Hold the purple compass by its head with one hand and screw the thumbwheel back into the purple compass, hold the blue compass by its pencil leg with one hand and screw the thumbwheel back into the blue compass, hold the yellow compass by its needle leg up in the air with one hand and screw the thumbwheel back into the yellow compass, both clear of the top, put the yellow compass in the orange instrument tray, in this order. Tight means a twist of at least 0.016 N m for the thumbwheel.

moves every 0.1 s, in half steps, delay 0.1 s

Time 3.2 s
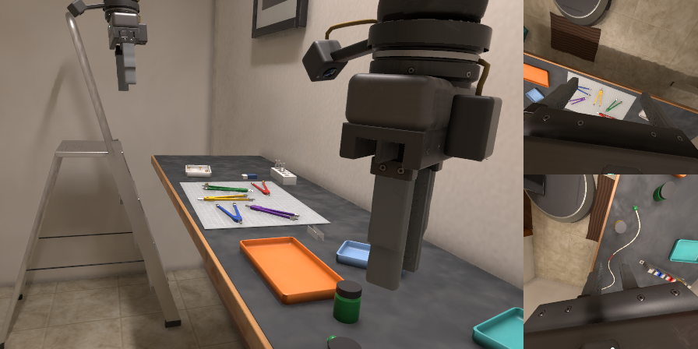C512 R521533313500600500561500579028e524443256 L428509460512599488459516590110e361426453

L521566473476496481500e476594527
Re497492503 L533570463473498482500e485606529
L546572452473500482500e499616528
L560572439472504480500e514620526
L577570424471508479500e532624524
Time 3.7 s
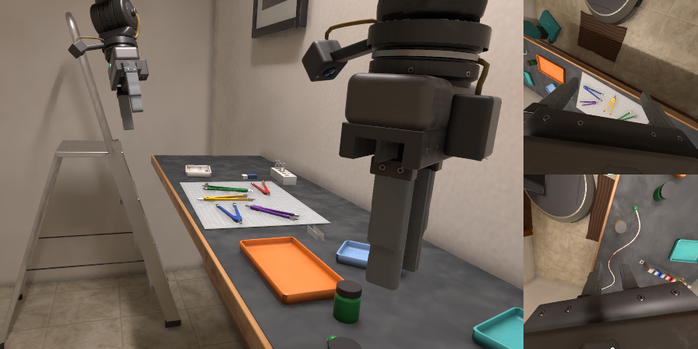C512 R521533313500600500561500579028e524442256 L435526452528591468461541582110e356450460

L589562410472514480500e551624521
L599552395473518482500e570614515
L607542381475522480500e593608510
L610528368478528480500e608596503
L610518357482532481500e627578496
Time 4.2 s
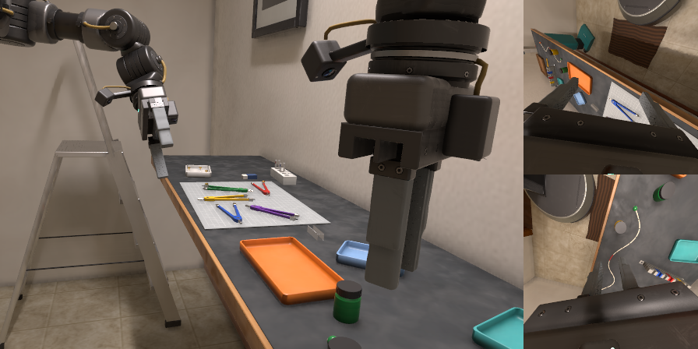C512 R521533313500600500561500579028e524442256 L457541429536574444480565573110e370480465

L606504348486536482500e642562488
L599494342492538485500e650542479
L586486341496540486500e658518470
L572482347504540487500e659490463
L554480355511540491500e657470453
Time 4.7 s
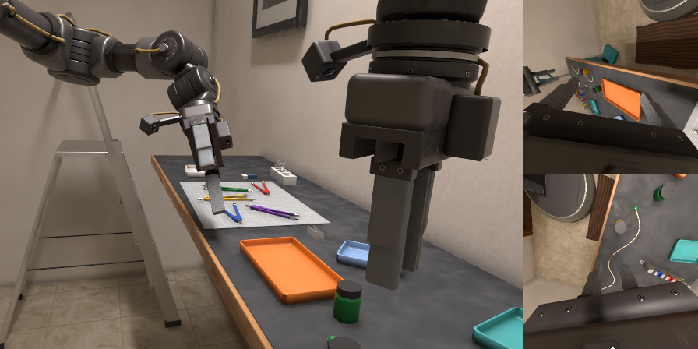C512 R521533313500600500561500579028e524442256 L483542392525563426512573567110e406494462

L537484378518538495500e646450448
L523490402524532500500e630432445
L513498431531526504500e613416443
L506500460537518506500e595410442
L506502484540514506500e580408440
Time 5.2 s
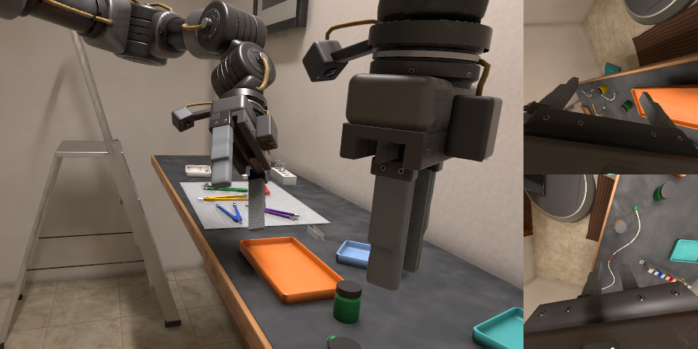C512 R522533313500600500561500579028e524442256 L493539363504574433535562570110e442481449

L507500504543508506500e567402440
L508498521541504505500e553404440
L510496531543500503500e542406444
L512492538540498501500e532416446
L514488542538498499500e525422448
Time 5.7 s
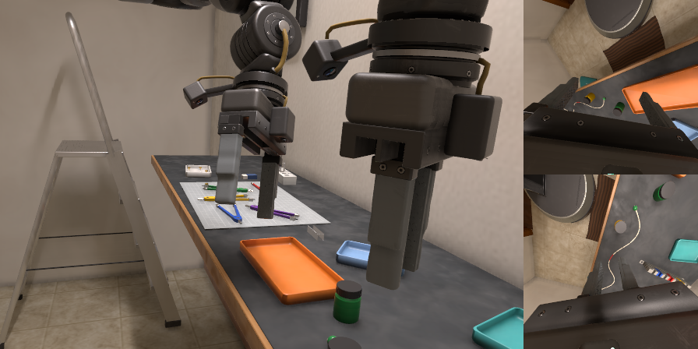C512 R521533313500600500561500579028e524441256 L495539364496593463538536585110e458457435

L514484542535496497500e519430452
L514484542532496497500e514438454
L512484538527496497500e509446460
L512484532521496497500e504456469
L509486526517496496500e503468476
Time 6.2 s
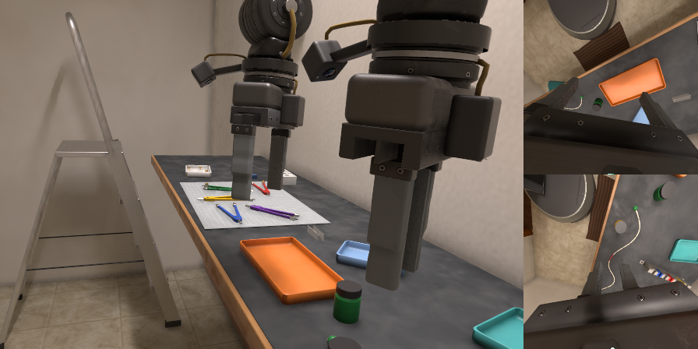C512 R521533313500600500561500579028e524442256 L498536374498600491535509593110e462441423

L505490518513498498500e502478483
L502492510
hold
hold
hold
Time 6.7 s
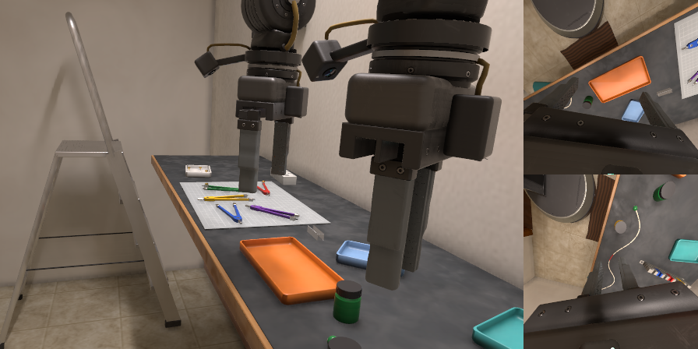C512 R521533313500600500561500579028e524442256 L499533379500600500534500594110e463436420

B500500503
B500500509
L500500500 B500500517
B500500525
B500500533
L499500504500498500500 B500500540
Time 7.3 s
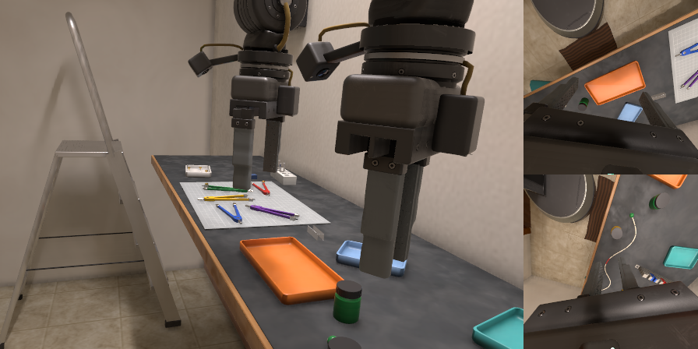C512 R521533319500600500557500582028e526442262 L496533383500600500529500596110e457436423

R497500503 B500500546
L499500501 B500500552
B500500559
R499498501 B500500565
B500500568
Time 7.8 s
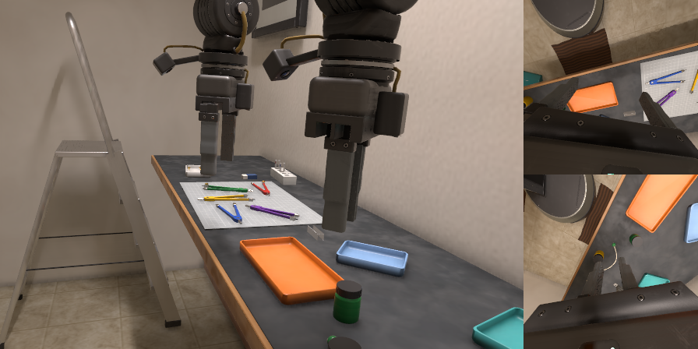C512 R516534343500600500541500591028e531442288 L480533401499600500510500599110e434436433

L497500500 B500500572
R500500500500498500500 B500500577
B500500580
B500500582
B500500581
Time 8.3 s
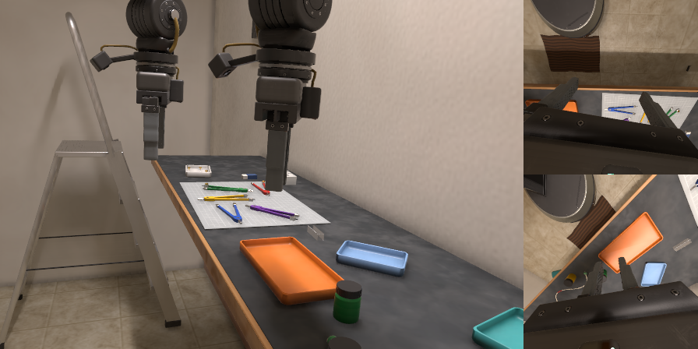C512 R501533376500600500513500599028e531442328 L449533422500600500482500598110e397436439

B500500582
B500500581
B500500581
B500500578
B500500576
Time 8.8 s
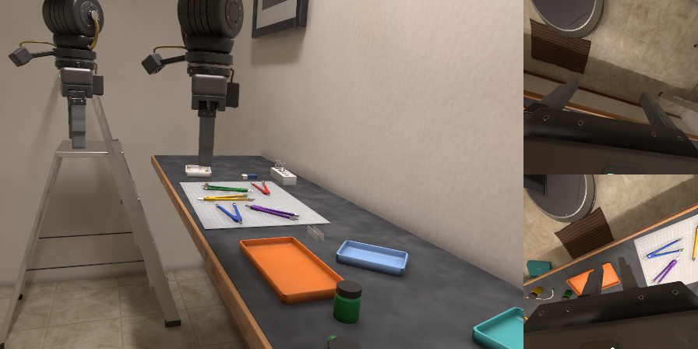C512 R474533405500600500482500598028e517442369 L410533433500600500452500588110e355436434

B500500573
B500500568
B500500563
B500500557
B500500551
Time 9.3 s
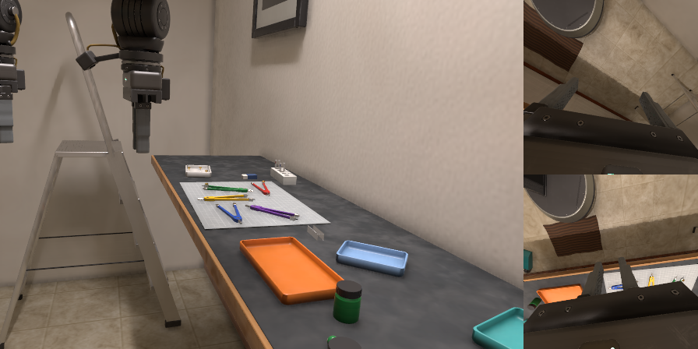C512 R444533423500600500456500590028e496442400 L375533433500600500430500572110e322436419

B500500544
B500500539
R503500500 B500500531
L503500500 B500500523
R504500498 B500500515
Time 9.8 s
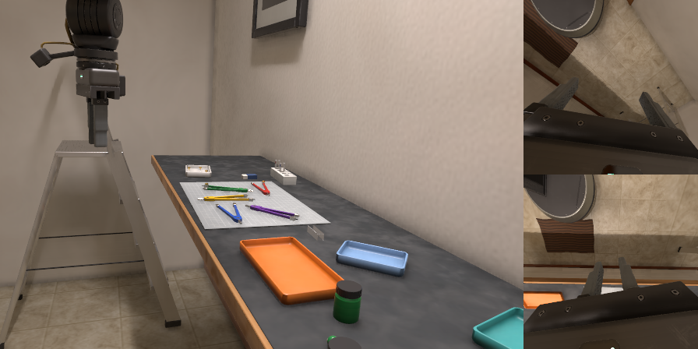C512 R424533430500600500442500581028e479442415 L355533428500600500420500560110e305436406

R504500498500502500500 L504498501 B500500507
B503500502
B511500503
B521500505
B530500508
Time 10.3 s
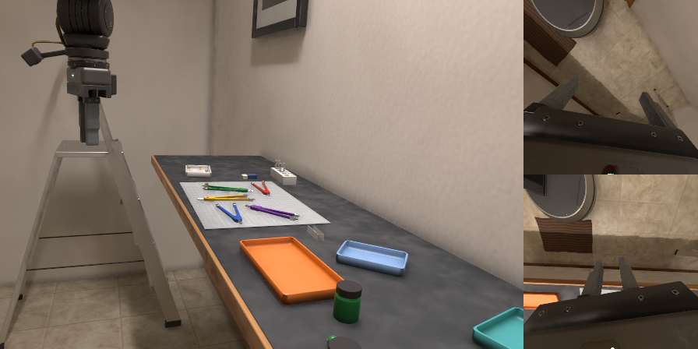C512 R420533432500600500440500580028e475442420 L351533428500600500418500557110e302436405

B539501511
B546501513
R499500501 L499502501 B553501513
B559501514
B563501516
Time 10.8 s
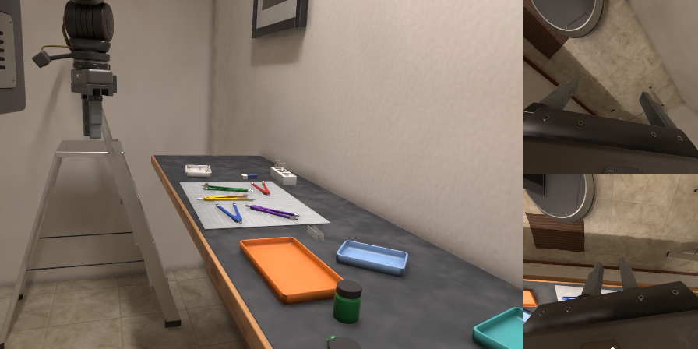C512 R412533456500600500437500577028e468442446 L343533449500600500415500553110e295436423

B566501517
B568501519
B567501519
B565501518
B563501517
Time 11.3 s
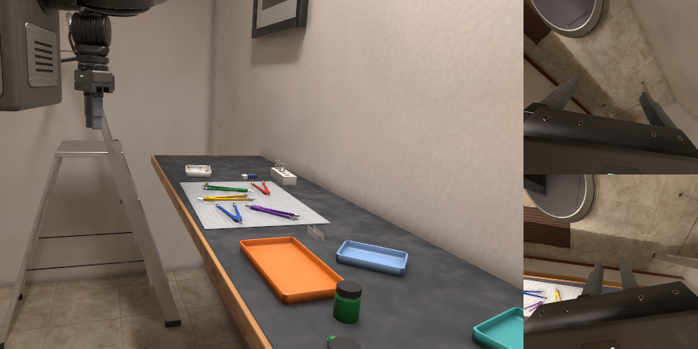C512 R398533493500600500431500573028e454442486 L330534482500600499412500547110e283436452

B559501516
B552501514
B545501512
B536501509
B528500507
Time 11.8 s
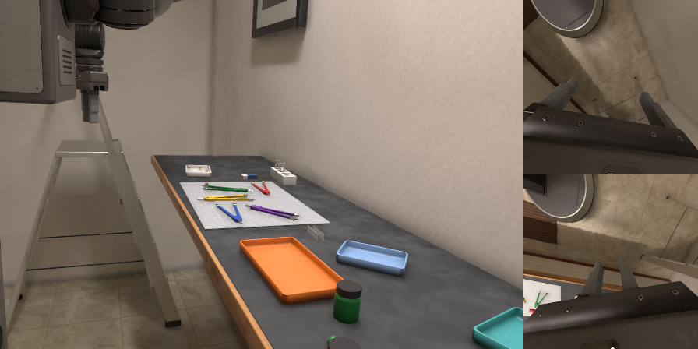C512 R383534524500600499427501569028e440442520 L316534509500600499409500542110e271436475

B519500504
B509500502
B502500499
B500500493
B500500484
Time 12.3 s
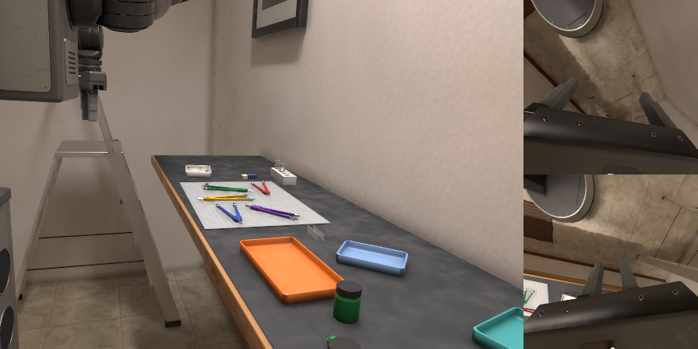C512 R379534532500600499426501568028e436442529 L312534516500600499409500541110e268436483

B499500476
R503502503 L502502504500502500500 B499500468
L504500501 B500500461
B500500454
B500500448
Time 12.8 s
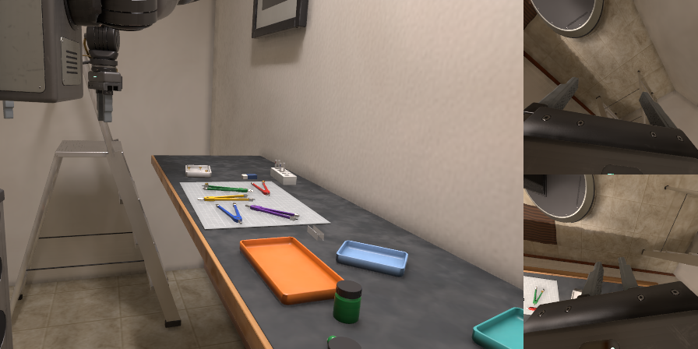C512 R392533531500600500434500575028e449442522 L324534522500600500414500551110e277436493

R503500500 B500500442
B500500437
B500500431
L503498500 B500500428
B500500425
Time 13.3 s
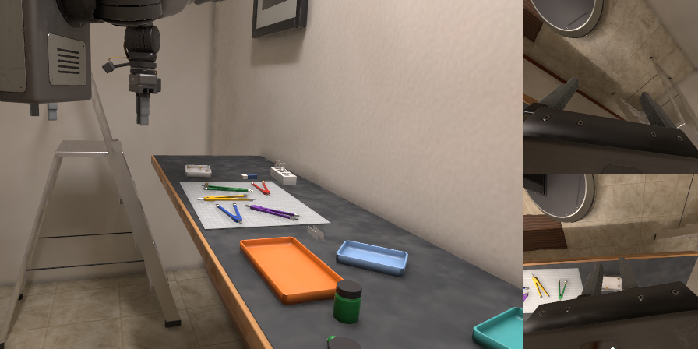C512 R421533523500600500453500588028e474442502 L352534530500600500428500569110e300436513

B500500422
B500500421
B500500418
B500500419
B500500418
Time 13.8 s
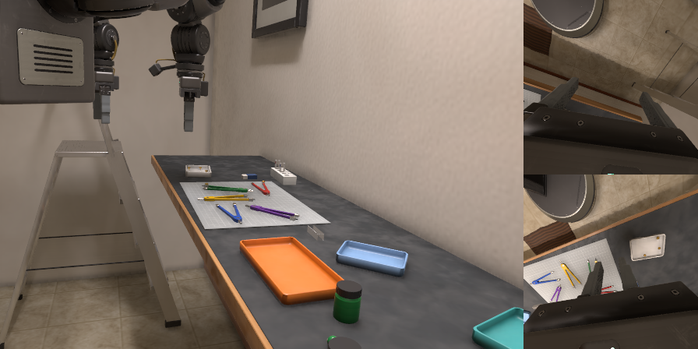C512 R455533504500600500481500598028e499442469 L391533532500600500452500587110e336436531

B500500419
B500500421
B500500424
B500500426
B500500430
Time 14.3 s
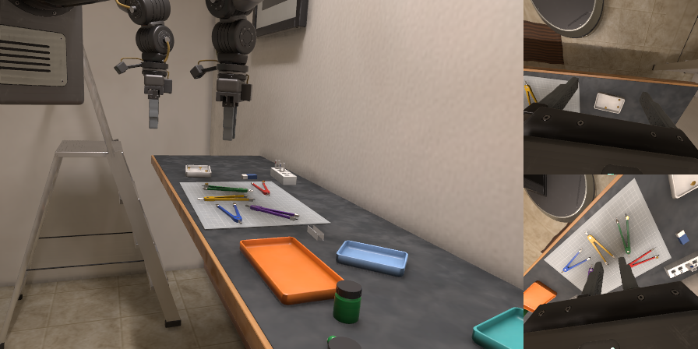C512 R482533476500600500511500599028e513442428 L429533521500600500480500598110e377436537

B500500434
B500500440
B500500446
B500500452
B500500459
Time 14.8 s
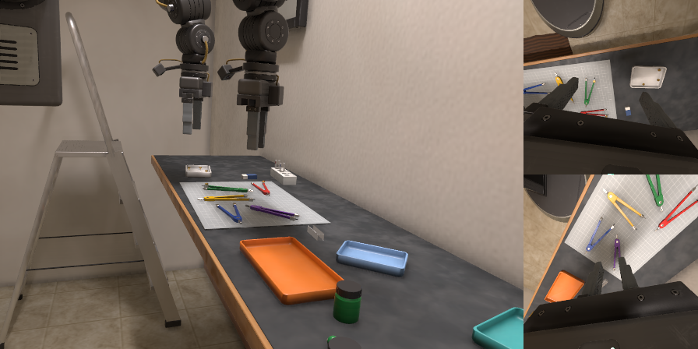C512 R496533448500600500535500594028e515442394 L456533504500600500505500600110e409436533

L499500501 B500501465
R499500501 L499500501 B500501473
B501501481
L497500503 B501501488
R499500504 L497500503
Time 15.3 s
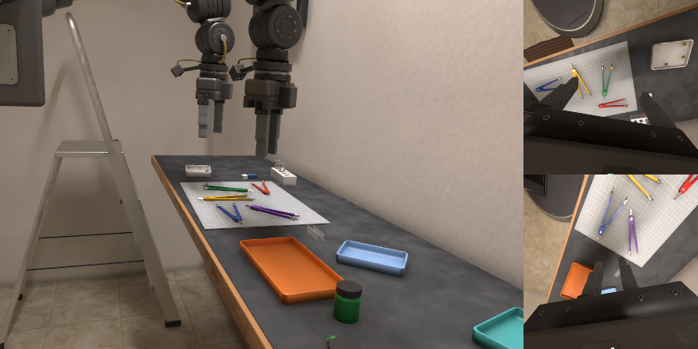C512 R500533433500600500546500589028e513442377 L468533494500600500517500599110e424436528

hold
R499498501
hold
hold
R500502503 L500502503500500500460 B500500500
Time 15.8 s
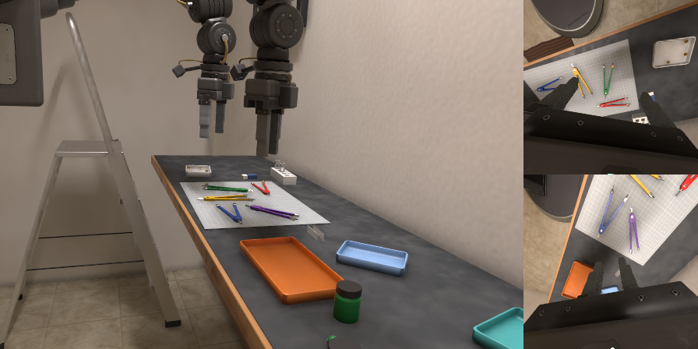C512 R501533432500600500547500588028e512442377 L468533493500600500518500598110e425436528

R499512516498500496500 L495510517500496500460
R500524533495502493500 L491522537500492500460
R500540554492502488500 L486536563500486500460
R501550571491504484500e464512610 L483546582500480500460
R501550571492504482500e456508609 L482550589500476500460
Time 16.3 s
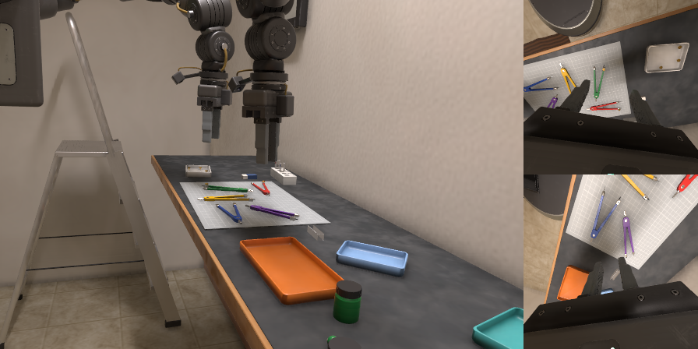C512 R501539440505600496548501588028e510444386 L467538502500600500511500599069e423439532

R502544561493502483500 L479552589500476500460
R501534544495502488500 L479550586501474499466
R500522530 L481550585501474499500e467536537
R502512515 L484546577500478500500e468536533
L487540569500484500500e469544531
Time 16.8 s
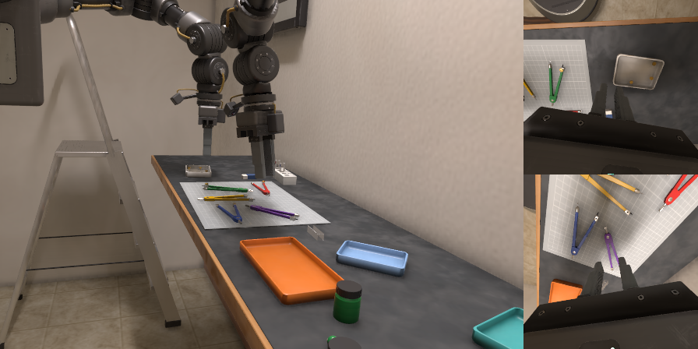C512 R501548452515598491550500587028e501448407 L462551524500600500489500599015e414449543

R500502500499500499500 L489532549500488500500e474540525
L492522533
L495514517501496499500
R500498500
hold
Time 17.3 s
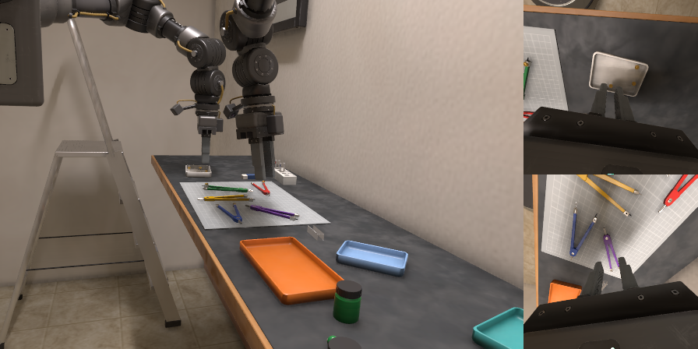C512 R501549453516598490550500587028e501449408 L459558534500600500481500598015e409457548

hold
L500500500
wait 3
R496510502 L500508500
R489520506 L500516500
R481534510 L501524501
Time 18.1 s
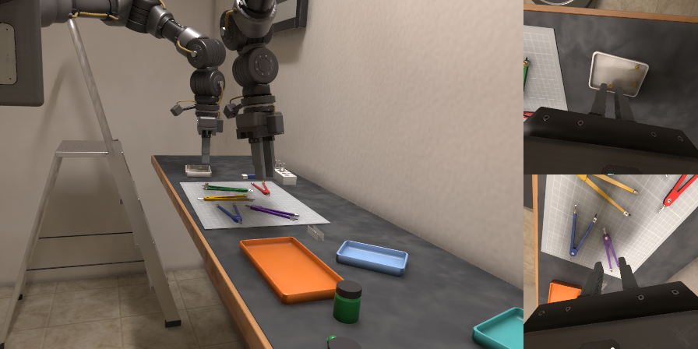C512 R501549453516598491550500587028e501449408 L459558534500600500481500598015e409457548

R477540511 L501528501
R477544511501500501500 L499528501
R481542510 L500522500
R486538506 L501516499
R492532503 L501512499
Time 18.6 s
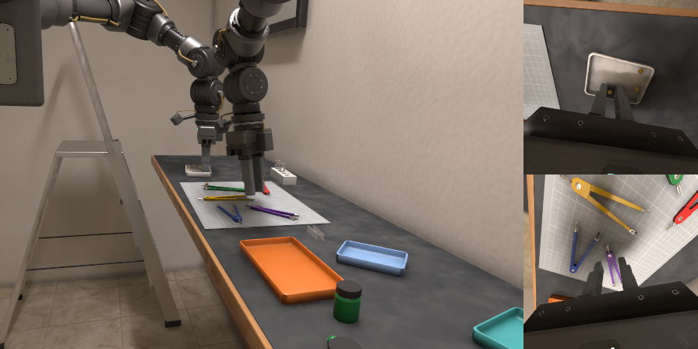C512 R496559455515598491550500587028e499457413 L460565534500600500481500598015e410462548

R496526502 L500508500
R499522501
R500518500
R501514501
R501508501
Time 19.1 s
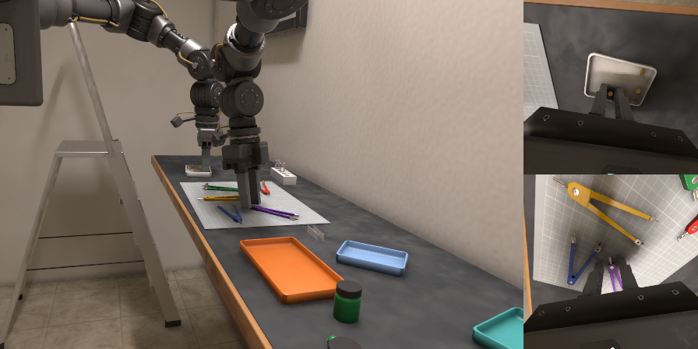C512 R494565456515598491550500587028e498462414 L460566534500600500481500598015e410462548

hold
hold
R501502501 L500498500
R501500501 L500492500
L500490500
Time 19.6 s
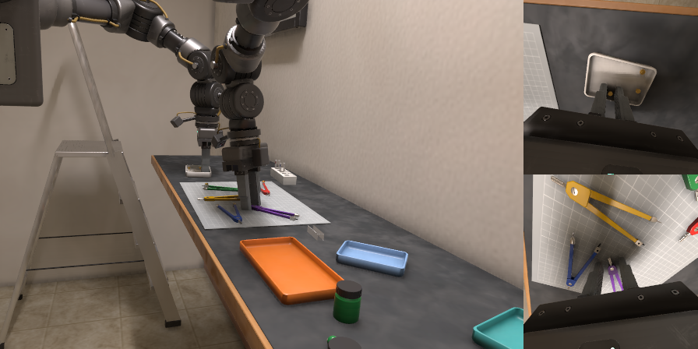C512 R495566456515598491550500587029e498462414 L460566534500600500481500598015e410462548

hold
hold
hold
R500500500500500500480 L500500500501500501485
hold
hold
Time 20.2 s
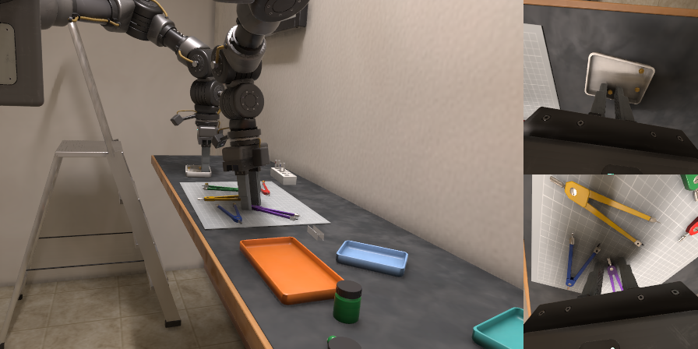C512 R495566456515598491550500587023e498462414 L460565534500600500481500598010e410462548

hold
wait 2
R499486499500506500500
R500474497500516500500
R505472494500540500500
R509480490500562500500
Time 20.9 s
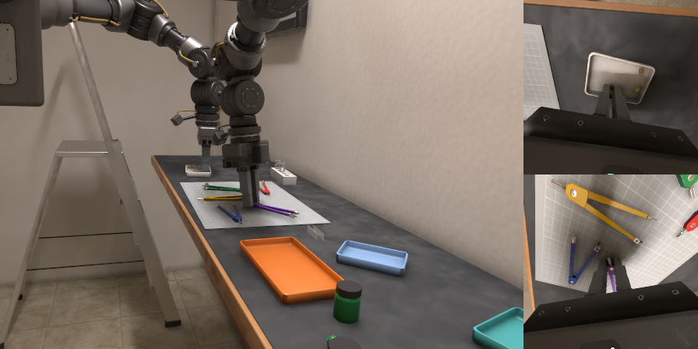C512 R495563456515598490554500584015e498461414 L460565534500600501481499598006e410462548

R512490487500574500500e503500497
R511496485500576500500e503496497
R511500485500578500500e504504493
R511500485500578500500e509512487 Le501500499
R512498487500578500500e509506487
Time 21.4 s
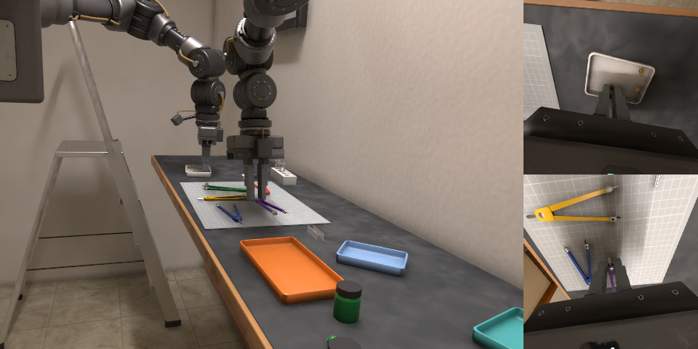C512 R497561453507598484592500538015e500461412 L460565534500600501481499598006e410461548

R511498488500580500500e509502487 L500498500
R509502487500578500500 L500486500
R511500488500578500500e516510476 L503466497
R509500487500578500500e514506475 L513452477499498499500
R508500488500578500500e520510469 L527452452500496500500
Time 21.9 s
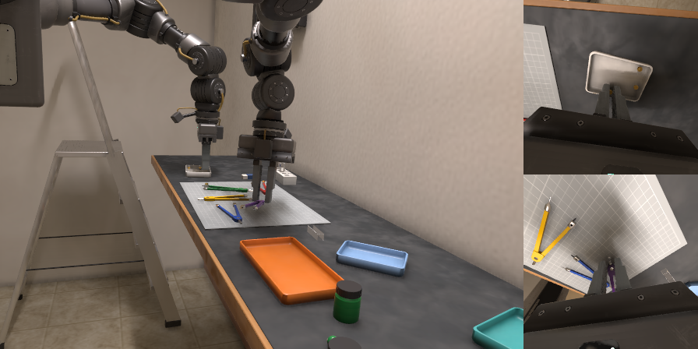C512 R500561450495598483596500471015e503463408 L460562534500600500481500598006e410459548

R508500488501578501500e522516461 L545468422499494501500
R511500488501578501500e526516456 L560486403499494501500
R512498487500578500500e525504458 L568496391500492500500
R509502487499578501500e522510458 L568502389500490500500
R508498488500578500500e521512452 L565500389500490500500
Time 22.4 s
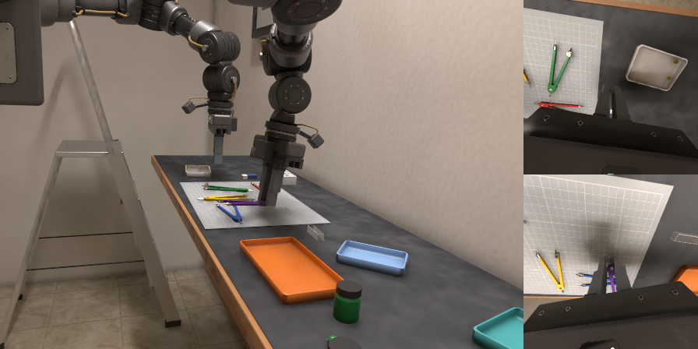C512 R502561447485598490556500417015e508466399 L471555515500600500476500597006e423456538

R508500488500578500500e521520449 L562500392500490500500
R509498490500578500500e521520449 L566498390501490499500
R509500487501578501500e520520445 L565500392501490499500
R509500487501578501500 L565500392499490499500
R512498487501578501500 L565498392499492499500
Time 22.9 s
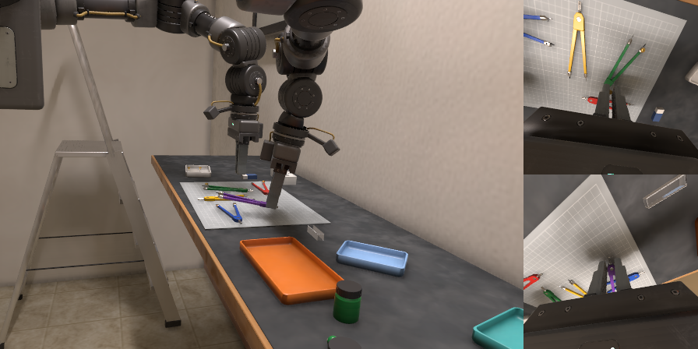C512 R504561444482598502491500400015e514470386 L488555488499600500468499595006e440460515

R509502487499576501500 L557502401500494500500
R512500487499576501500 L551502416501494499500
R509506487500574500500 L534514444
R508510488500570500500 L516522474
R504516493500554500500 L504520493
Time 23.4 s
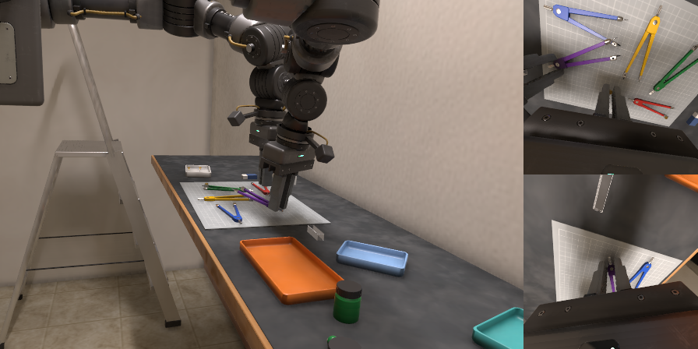C512 R508561441487598513432500427015e517475374 L502556465499600500462500593006e451464491

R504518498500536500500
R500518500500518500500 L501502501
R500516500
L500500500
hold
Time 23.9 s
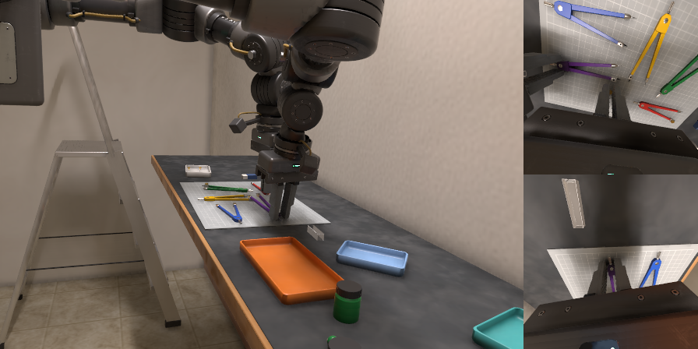C512 R508565440491598516414500450015e517480371 L502559464500600500462500593006e451466489

hold
hold
hold
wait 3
L494502497e500492503
L487506496
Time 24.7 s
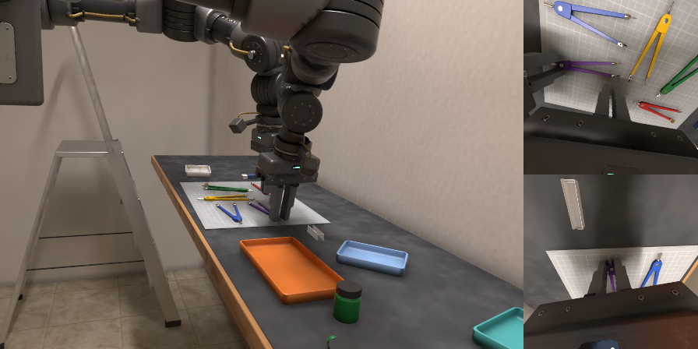C512 R508566440491598516414500449015e517480371 L502559464500600500462500593006e451466489

L480508495
L476512494
L481514494
L487516496
L494514497
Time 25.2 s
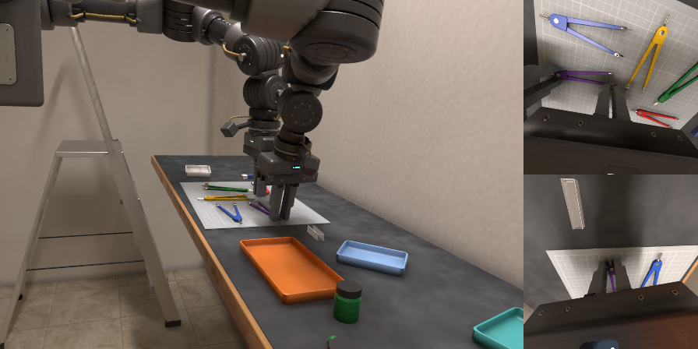C512 R508566440491598516414500449015e517481371 L498561463500600500462500593006e450466492

L499512499
L500508500
hold
hold
hold
L500502500499508501500
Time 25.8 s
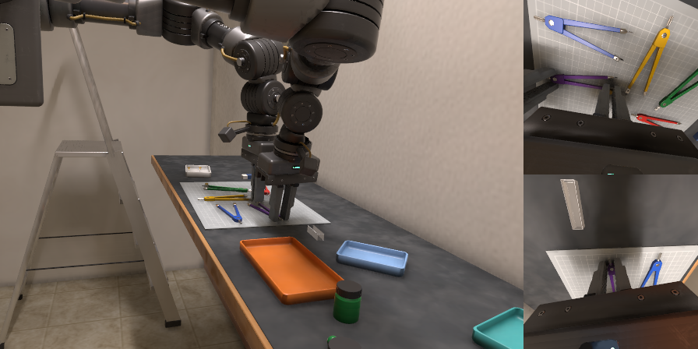C512 R508566440491598516414500450015e517481371 L498563463500600500462500593006e450468492

L499502501500550500500
L500502503500596500500
L500502503500622500500
L502502504500628500500e501484496
Re500494500 L502502504500630500500e500494497
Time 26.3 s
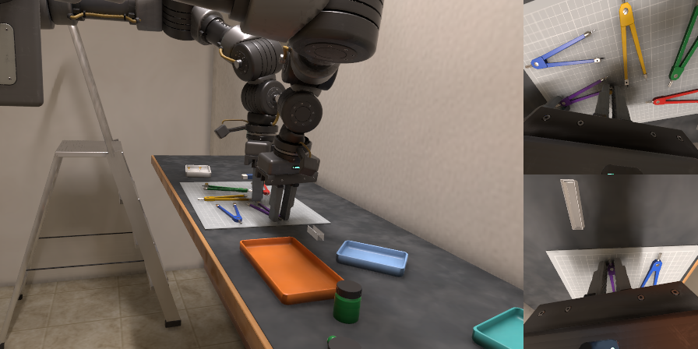C512 R508566440491598516414500450015e517481371 L498563464500600500526500597006e450465492

L502502504500630500500e500500497
L503502503500628500500e501500496
L503502503501628499500e500504497
L504502501501630499500e501504499
L504502501500630500500e501504496
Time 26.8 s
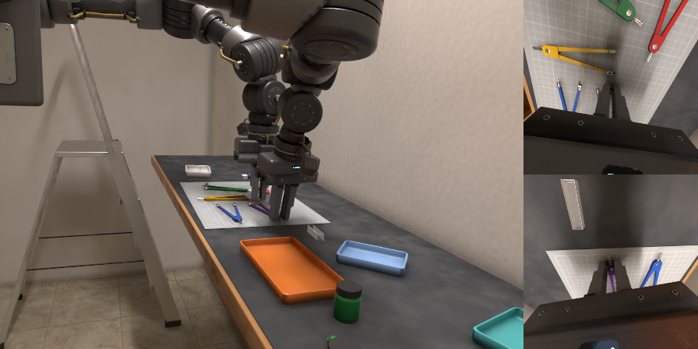C512 R508566440491598516414500450015e517480371 L498563464500600500598500519006e451464491

L506502500500630500500e503500494
L504502498500630500500e503506497
L504502498501630499500e501504496
L503502497500628500500e503506497
L503502497500630500500e503502497
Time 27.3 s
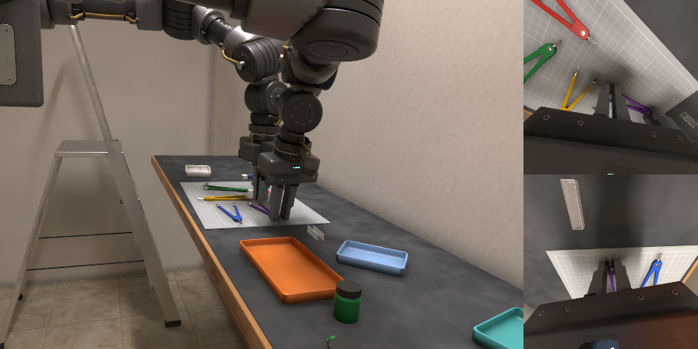C512 R508566440491598516414500450015e517480371 L499563464500600500560500420006e451465490

L501502496499630499500e498502496
L501502496499630499500e501498501
L500502494499630499500e500498500
L498502496500628500500e501500499
L498502496500620500500e501502501
